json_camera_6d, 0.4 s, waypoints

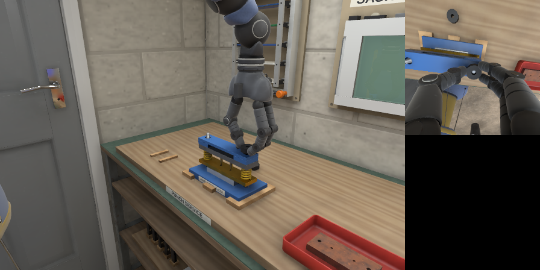R 112 20 670, 1 94 34, 68 24 -70, 24, tips 0 -23 176, 15 21 178, -15 25 178. Camera 1170, -2 -94 -34
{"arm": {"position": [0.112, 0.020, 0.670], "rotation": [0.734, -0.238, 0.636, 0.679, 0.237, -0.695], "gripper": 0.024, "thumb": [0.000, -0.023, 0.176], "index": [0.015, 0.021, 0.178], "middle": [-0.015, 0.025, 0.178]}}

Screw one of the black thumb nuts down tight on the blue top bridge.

{"arm": {"position": [0.114, 0.020, 0.670], "rotation": [0.996, 0.018, -0.085, -0.086, 0.332, -0.939], "gripper": 0.009, "thumb": [0.000, -0.014, 0.173], "index": [0.015, 0.014, 0.176], "middle": [-0.015, 0.017, 0.176]}}
